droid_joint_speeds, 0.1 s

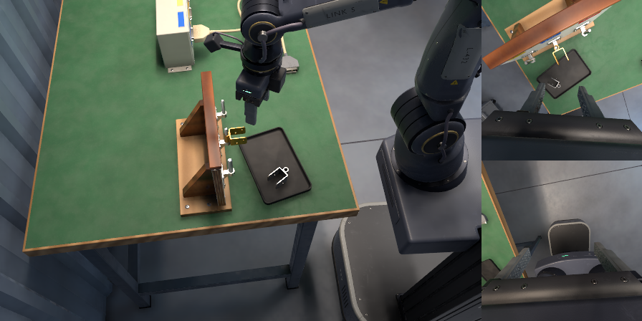R joints -58 31 -15 74 -7 90 45, 372 61 1105, 0 0 -100, 0 -100 0, 110. L joints 99 -16 14 103 2 70 -21, 102 532 1022, 1 4 -100, 90 -44 -1, 56. Torso joints 454. Camera -422 564 1682, 52 1 -85, -4 -100 -4

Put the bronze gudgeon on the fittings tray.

[0.00, 0.00, 0.00, 0.00, 0.00, 0.00, 0.00, 0.00, 0.09, 0.21, 0.26, 0.12, -0.14, -0.36, 0.92, 0.49, 0.000]
